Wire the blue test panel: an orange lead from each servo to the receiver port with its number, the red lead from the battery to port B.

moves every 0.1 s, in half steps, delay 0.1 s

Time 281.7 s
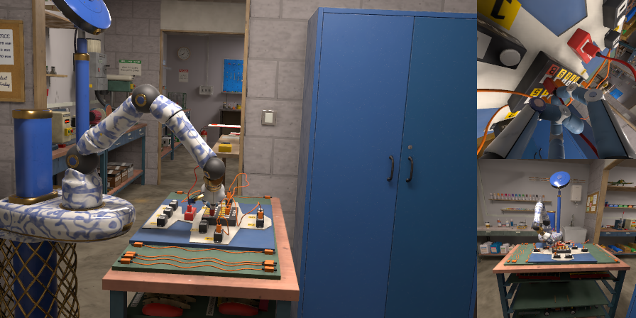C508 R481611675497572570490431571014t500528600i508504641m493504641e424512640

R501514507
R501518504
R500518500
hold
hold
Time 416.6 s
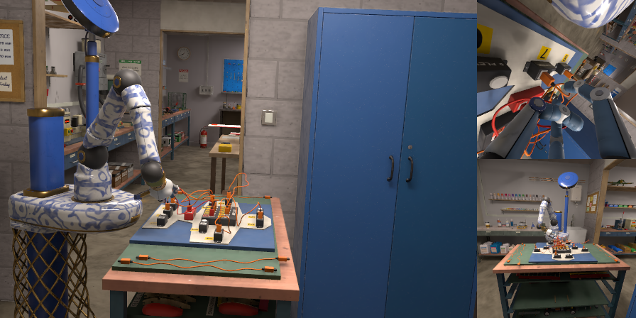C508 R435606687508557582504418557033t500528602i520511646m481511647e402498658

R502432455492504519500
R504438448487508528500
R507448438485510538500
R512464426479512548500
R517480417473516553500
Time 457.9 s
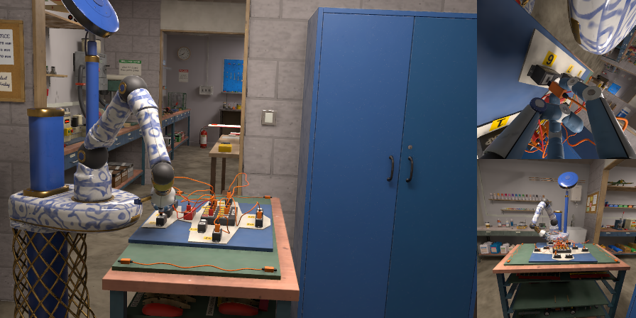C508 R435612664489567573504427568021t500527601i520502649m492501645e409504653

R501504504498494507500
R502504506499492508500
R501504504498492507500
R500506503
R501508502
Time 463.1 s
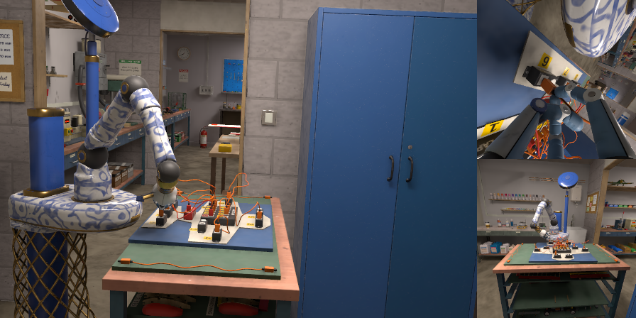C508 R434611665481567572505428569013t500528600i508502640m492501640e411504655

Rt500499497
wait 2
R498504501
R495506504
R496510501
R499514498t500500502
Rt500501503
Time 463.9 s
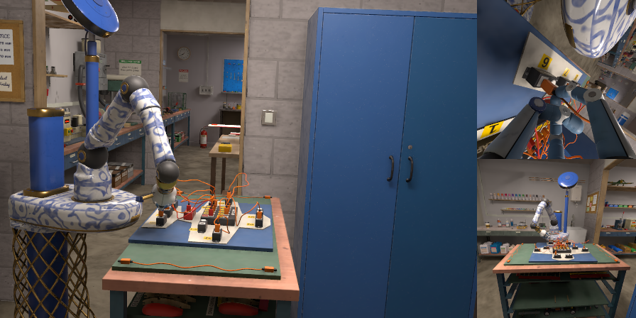C508 R434611665481567572505428569014t500528599i508503641m493503640e411504655

R500510500i488495493
Rt500500498m511494493
hold
hold
R500502500
R500498500
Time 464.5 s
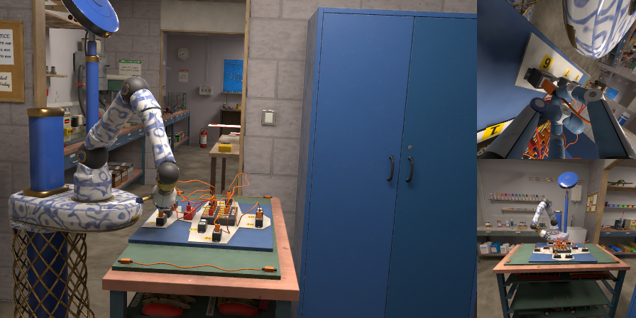C508 R434612665481567572505428569014t500528599i508504641m493504640e411505654

hold
Rt500500502
hold
Rt500500503
Ri505503500m494504501
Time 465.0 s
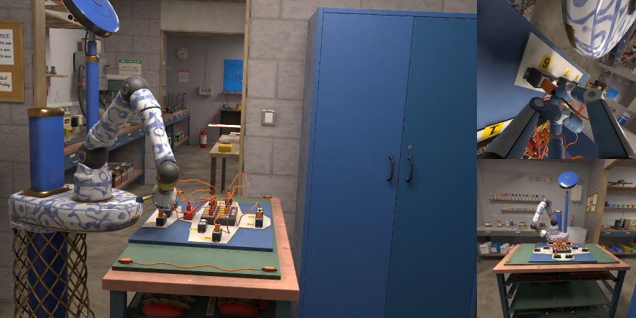C508 R434612665481567572505428569013t500528601i508502641m493502640e411505654

Rt500500498i506504499m494504499
Ri506504499m494504499
Ri507504499m493504500
Ri509507504m490507505
Ri505505504m494505504
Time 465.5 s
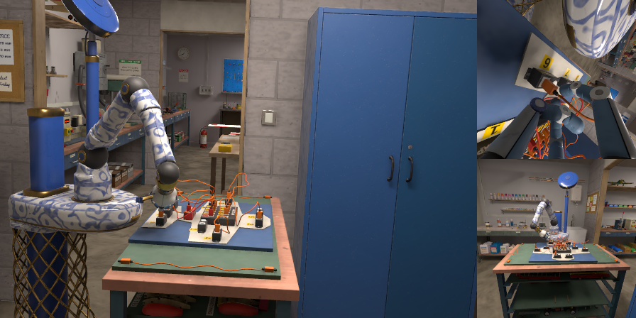C508 R434612665481567572505428569027t500528599i517507640m484508641e411505654

Rt500500501i501502503m498502503
Ri500501503m500501503
Rt500500502i500501503
Rt500500503i501501503
Rm500500501
Rm500500501
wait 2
R500496497
R501490494
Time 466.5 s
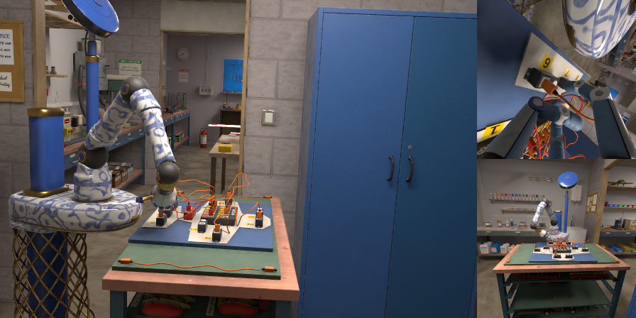C508 R434612665481567572505428569033t500528603i520511647m480511647e411505654

R501482489
R505472483
R507456477498500501500
R506446469497502505500
R506442459493506513500
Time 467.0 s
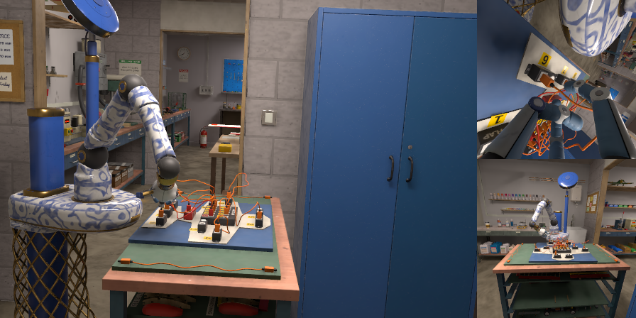C508 R435604661481568571506429570033t500528603i520511647m480511647e407502656

R507446451488510520500
R506460444483514529500e510502510
R502474436476518537500
R502494429470522542500
R501510425465524546500
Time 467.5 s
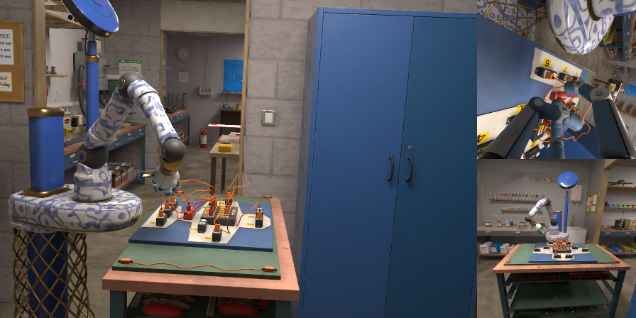C508 R436593648474572564527442577033t500528603i520511647m480511647e408502657

R498520422461526547500
R498524422458528547500
R499526419456528544500
R499528419453528543500
R499528419451528542500
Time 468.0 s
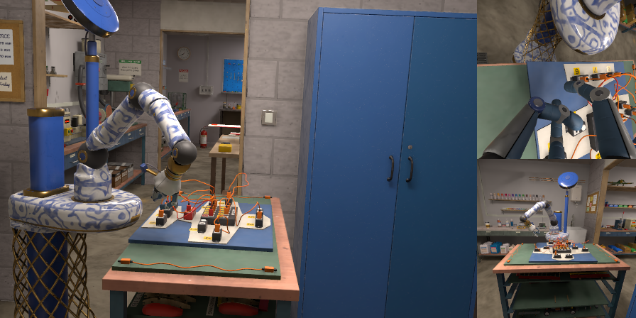C508 R435598626457577547562488577033t500528603i520511647m480511647e419511654

R500526420451528537500e549562494
R499526419449526536500
R499528419448526534500
R499530419445526531500
R497530420444526530500
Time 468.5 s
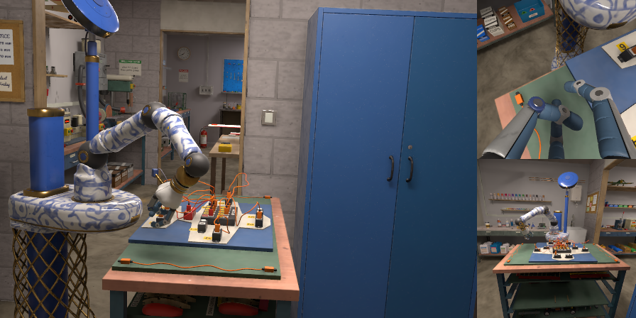C508 R434605602438574524574547547033t500528603i520511647m480511647e432532650

R495530424447524527500
R495534430449522523500
R493538441457516520500
R492540455467512514500
R490538469478508508500
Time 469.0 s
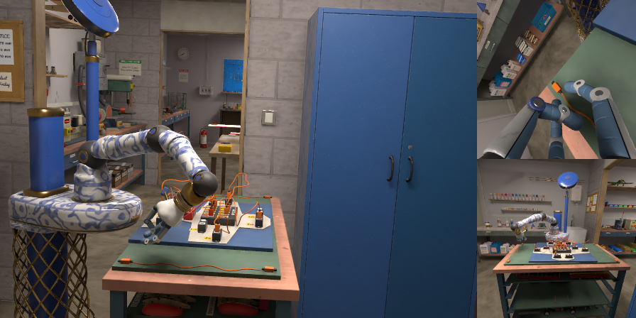C508 R433612585426567508567573509033t500528603i520511647m480511647e435547645

R491532482485504504500
R494524492
R496518498
hold
hold
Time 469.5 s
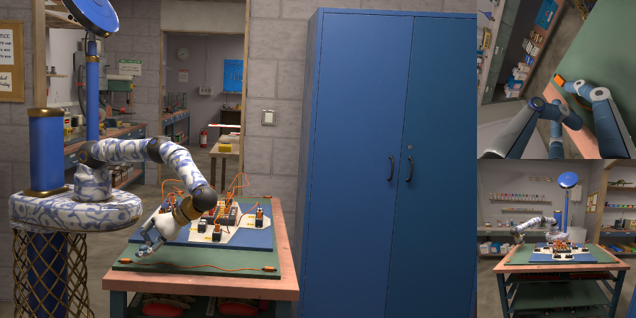C508 R431620580424564504564577497033t500528603i520511647m480511647e436555643

hold
R487508500
R476518502499498498500
R466526502499496498500
R464528503499496498500e509490521
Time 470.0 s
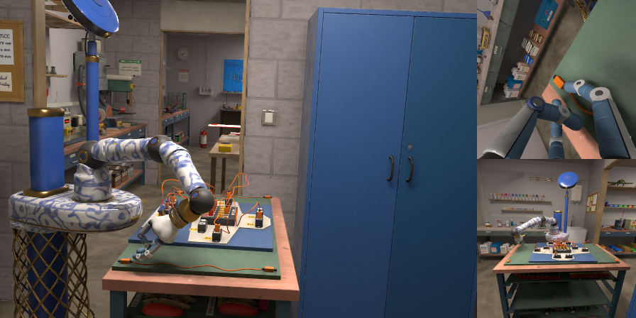C508 R428622580424565503565576498033t500528603i520511647m480511647e436553644

R471526503500496500500
R483520501
R490514500
R493510501
R494508499i500502501m499503501
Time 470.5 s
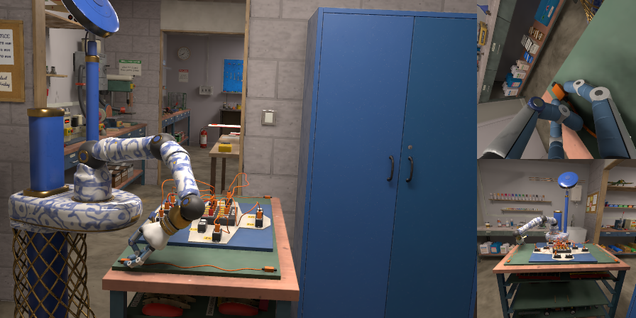C508 R422627581424565501565576499031t500528603i519510646m481509646e438552647

Ri501505501m499506501
R497506500i502508502m498509502
Ri502511502m497512502
Ri490502501m510502501
Ri491501501
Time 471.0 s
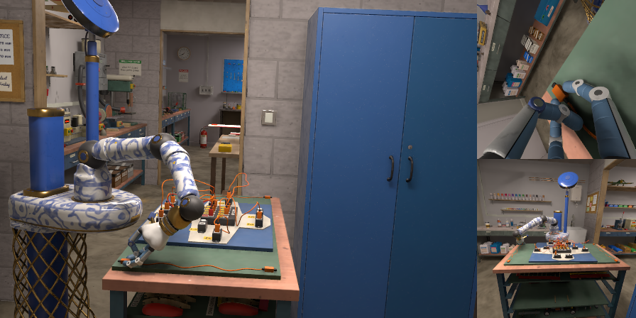C508 R422627581424565501565576499031t500528603i519509646m481509646e438552647

Rm509501500
Ri498504501m502504501
Ri499506501m501506501
Ri500507502m500506502
Ri501507502m499507502
Ri502507502m498507502
Ri503508502
Rm497508502
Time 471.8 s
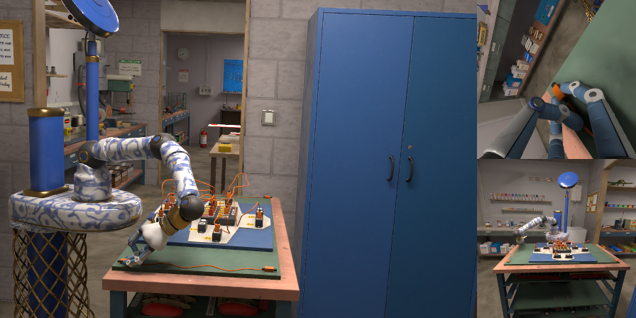C508 R422627581424565500565576499025t500528603i515508648m486508647e438552647

Ri504508503m496508503
Ri505508503m495508503
Ri506508503m494508503
Ri491499500m508499500
Ri485494492m515494492
Ri485494492
Ri487497492m514497492
Ri487500494m513500494
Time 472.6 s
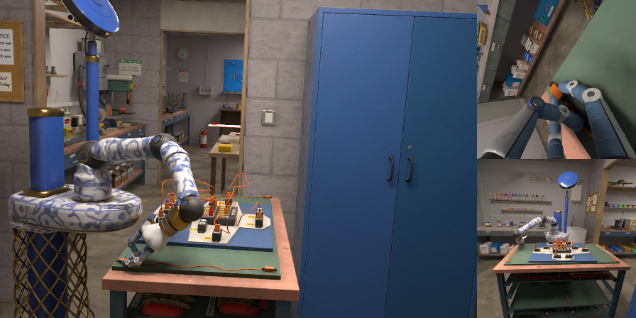C508 R421628581424565501565576499022t500528603i514503647m487503646e438553647

hold
hold
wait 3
Rt500500498i485495492m515495492
hold
Rt500500499
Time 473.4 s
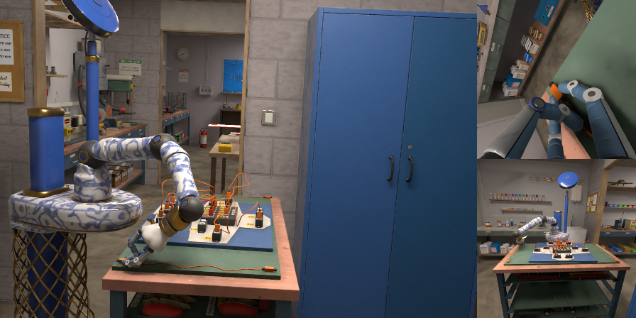C508 R421628581424565501565576499021t500528601i514502646m487502646e438553647

Rt500500501i485498493m515497493
Rm515498493
hold
Rt500500498
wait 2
R500496500
R500490500
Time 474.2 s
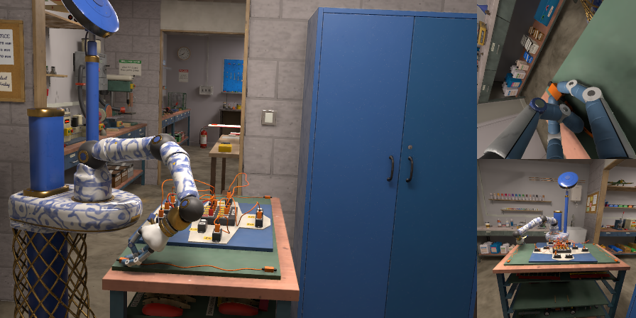C508 R421628581424565501565576499021t500528600i514502646m487502645e438552647

R501478504497502500500
R505466509496502498500
R513454523491504495500
R520448538484506493500
R531446557476510489500
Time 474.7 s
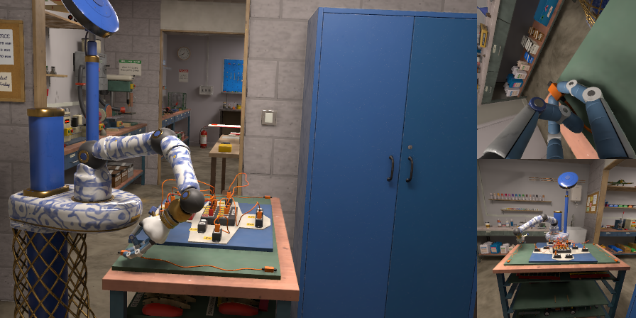C508 R423622583425566500566575495021t500528600i514502646m487502645e438546650

R540446575470512485500
R549450592466514484500e503436608
R555456602464518481500e496444619
R557460606462520479500e487450618
R558462607464520478500e478456616
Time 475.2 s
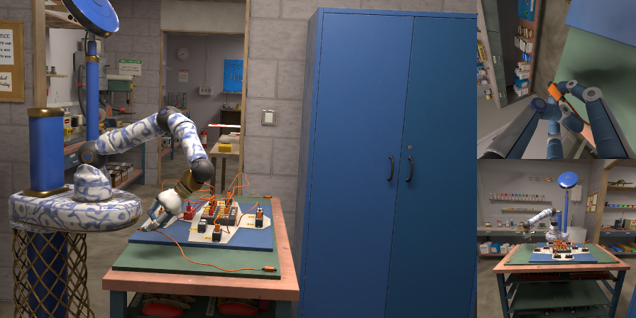C508 R434609603435575487574559468021t500528600i514502646m487502645e439529676

R558464607466520476500e471464611
R557464608464522475500e466472607
R557464608466522474500e462478603
R557464608467522472500e460486597
R558464607467522472500e459494592
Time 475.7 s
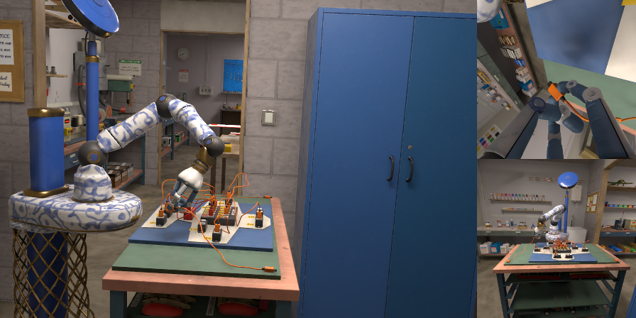C508 R452598634451582470575522437021t500528600i514502646m487502645e428519711

R558466607469522471500e460504587
R558466607470522470500e460512581
R557466608472522469500e462518577
R557468608471522467500
R558474607472522466500
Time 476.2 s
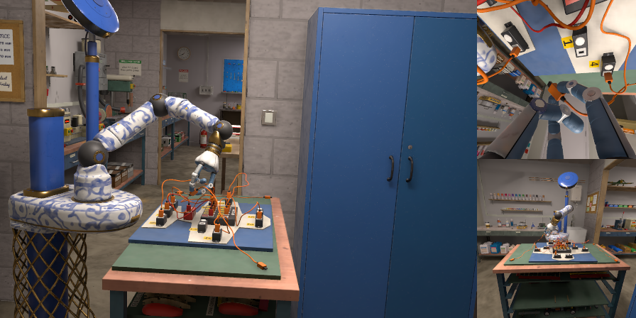C508 R468589663468583455561482423021t500528600i514502646m487502645e418522732

R558480607475522466500
R560484609475520463500
R558492610475520463500e491558549
R558500610477520462500e498566542
R554518598480520462500
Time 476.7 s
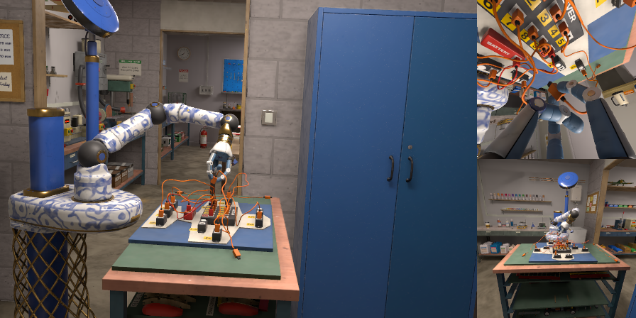C508 R483584689483579441537450422021t500528600i514502646m487502645e414532744

R548534588481518464500
R538550569484516467500
R529562551487512472500
R518570529491508479500
R509574514494504487500
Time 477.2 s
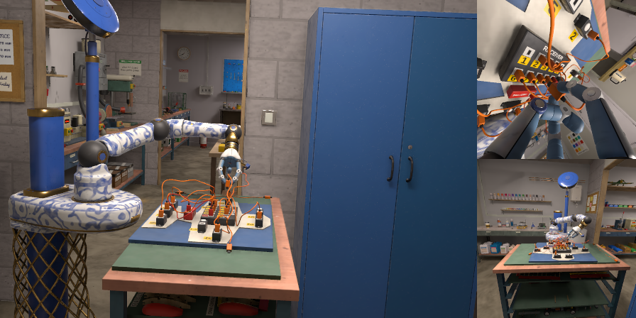C508 R495596711498571430505430429021t500528600i514502646m487502645e416552751

R504564505499502493500
R500548500500502497500
R499532498e503524503
R500520500
hold
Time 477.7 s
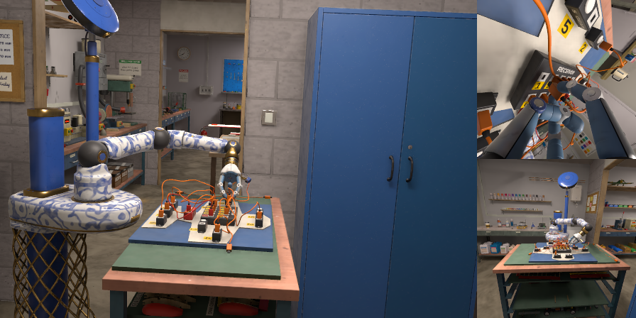C508 R496609712499570428500428430021t500528600i514502646m487502645e416559753

R499502498
hold
R500500500
hold
hold
hold
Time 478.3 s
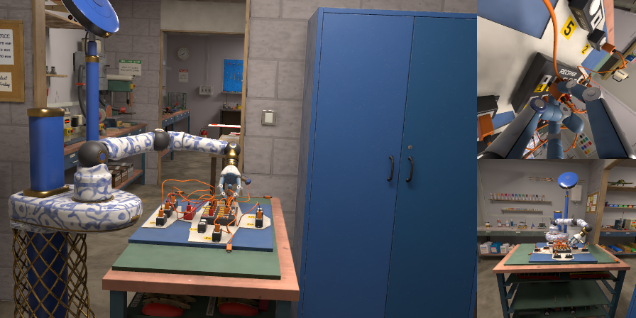C508 R496610712499570429500429430021t500528600i514502646m487502645e416560753

R499502498499502498500
R499506498499504498500
R500506500499506498500
R500506500499508498500
R500508500
R500512500
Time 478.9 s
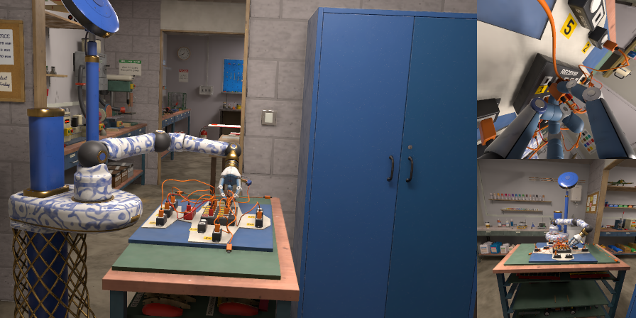C508 R496611712497569428497428431021t500528600i514502646m487502645e417561752

R500514500
R500514500
R500516500
R500520500500500500500
R500524500
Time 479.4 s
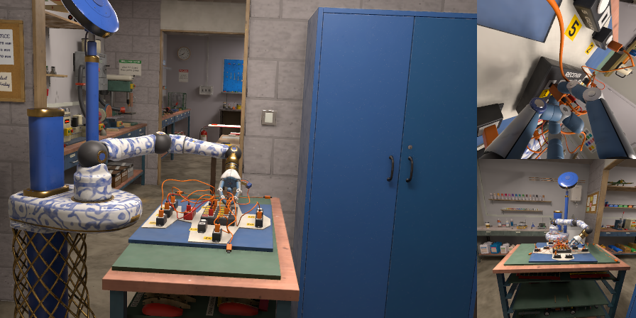C508 R496614712497569428496428431022t500528600i514504646m487504646e417563752

R500522500
R500514500
R500508500
R500502497
R500496497
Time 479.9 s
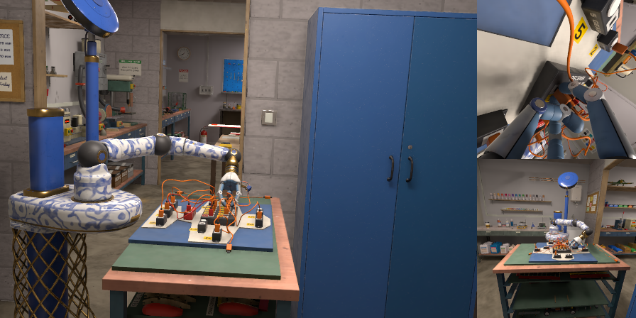C508 R496617713497569427496427431022t500528600i514505646m487504646e417564752

R500496497
hold
hold
hold
Rt500500501i506504499m494504499
hold
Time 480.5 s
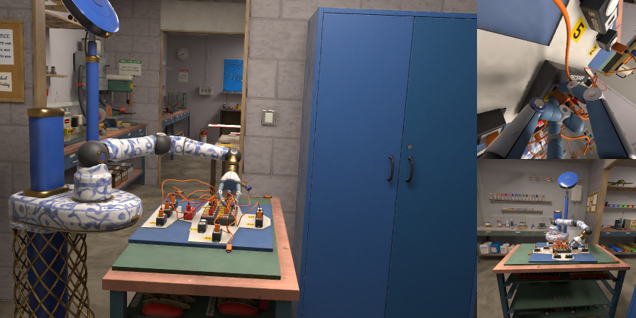C508 R496616712497569428496428431022t500528600i515504646m486502645e417564752

Rt500500502i506504499m494504499
Ri508505500m493505499
Rt500500498i503504501m495505501
Ri500503501m498505502
Ri498502502m501503503
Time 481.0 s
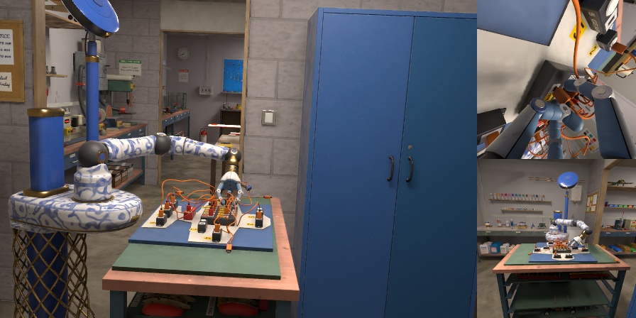C508 R496616713497569428496428431035t500528601i522510645m478509644e417564752

Ri498501501
hold
Rt500500501
hold
Rt500500502
R500498500t500500502
R500490500t500500502
R500482500
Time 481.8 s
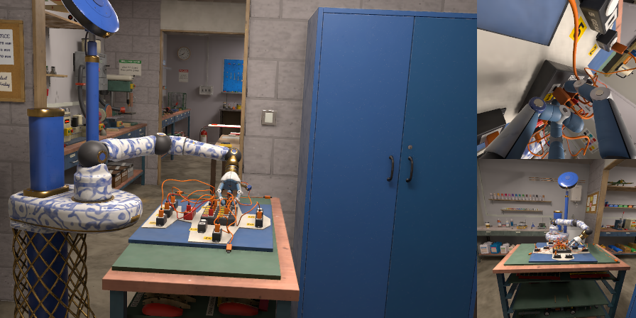C508 R496616713497569428496428431034t500528602i520511647m480511647e417563752

R500478497
R498476494
R499478493
R498484494
R499492496
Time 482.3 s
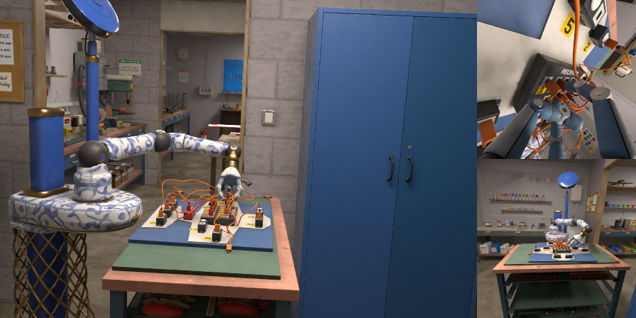C508 R496611712497569428496428431034t500528603i520511647m480511647e417560752

hold
R500498500
hold
Ri493496501m508496500
Ri486493493m514493493
Ri486492493m514493493
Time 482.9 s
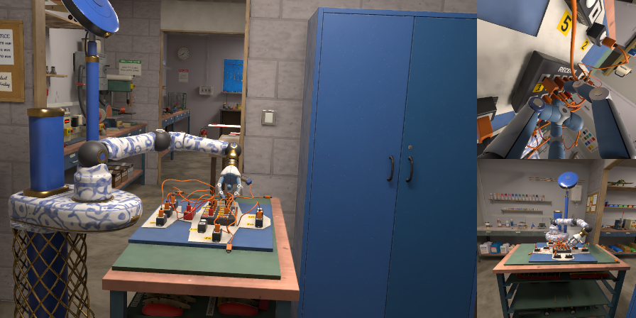C508 R496610711497569428496428431030t500528602i518510647m483509647e417560752

Ri486492492m514493492
Ri487493491m513493491
Ri487494491m513494491
Rm513495491
Rt500500498
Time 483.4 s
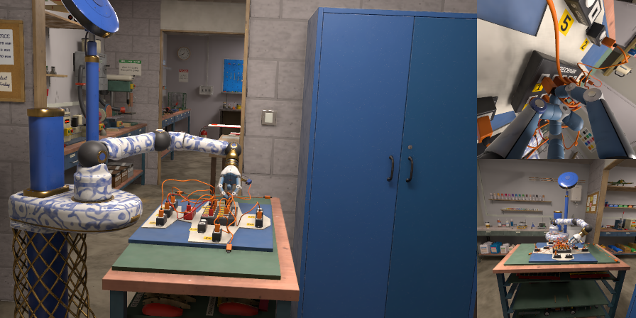C508 R496610711497569428496428431013t500528603i508501640m492501640e417560752

Rt500499497i488498493m513498493
hold
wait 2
R502504499
R502506496
R502512496
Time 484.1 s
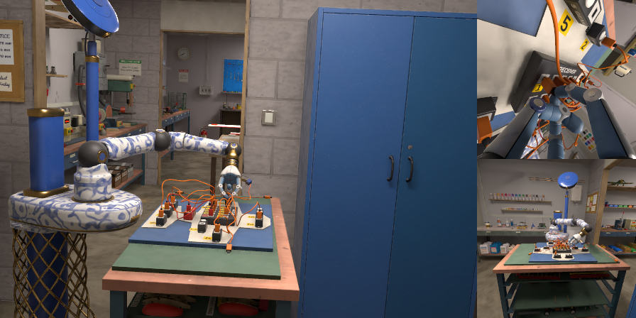C508 R496610711497569428496428431013t500527599i508502640m492502640e417560752

R502516499
R502514499t500501502
Rt500500499i488495493
hold
hold
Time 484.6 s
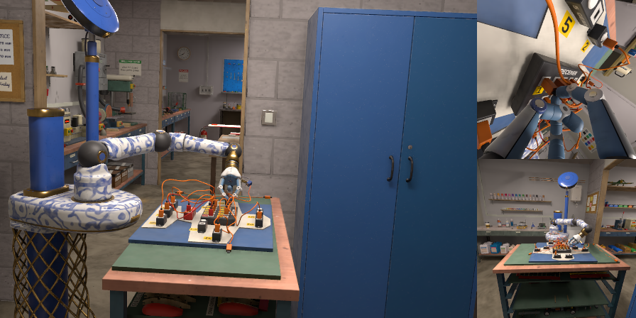C508 R496611711497569428496428431013t500527599i508503640m493503640e417560752

Ri505503500m496503500
Rt500500501i506504499m494504499
Ri506504499m494504499
Rt500501502i506503499m493503499
Rt500501502i510506504m489506504
Rt500501502i505504504m494504504
